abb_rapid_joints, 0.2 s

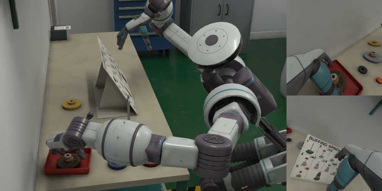R joints 155 43 -57 122 92 -115 75, 590 -119 287, 0 0 -100, 100 0 0, 119, tips 21 -14 152, 30 130 154, 6 130 154. L joints 7 108 39 94 126 -51 5, 795 449 53, -7 -42 -90, -98 18 0, 71, tips 21 4 153, 21 -121 154, 8 -54 92. Torso joints 128. Camera 388 1635 961, 8 -88 -47, -100 -9 0
T_ROB_R: MoveAbsJ [155.5,43.3,-56.5,121.5,91.7,-115.0,75.3], vmax, fine, tool0;
T_ROB_R: g_MoveTo 119.0;
T_ROB_R: Set_thumb [21.3,-13.5,151.9];
T_ROB_R: Set_index [29.9,129.6,153.6];
T_ROB_R: Set_middle [5.7,130.1,154.5];
T_ROB_L: MoveAbsJ [6.9,107.6,39.2,93.9,126.1,-50.7,4.8], vmax, fine, tool0;
T_ROB_L: g_MoveTo 71.4;
T_ROB_L: Set_thumb [21.4,4.3,153.0];
T_ROB_L: Set_index [20.9,-120.7,154.4];
T_ROB_L: Set_middle [8.4,-54.4,92.0];
Set_torso [127.9];

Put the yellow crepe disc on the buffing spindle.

T_ROB_R: MoveAbsJ [155.4,43.3,-56.5,121.5,91.6,-115.0,75.2], vmax, fine, tool0;
T_ROB_R: Set_thumb [21.3,-13.4,152.0];
T_ROB_R: Set_index [30.0,129.5,153.6];
T_ROB_L: MoveAbsJ [7.4,111.3,40.1,94.9,126.9,-49.9,8.5], vmax, fine, tool0;
T_ROB_L: g_MoveTo 71.5;
T_ROB_L: Set_thumb [21.3,4.3,153.0];
T_ROB_L: Set_index [21.0,-120.6,154.5];
T_ROB_L: Set_middle [8.4,-54.6,92.3];
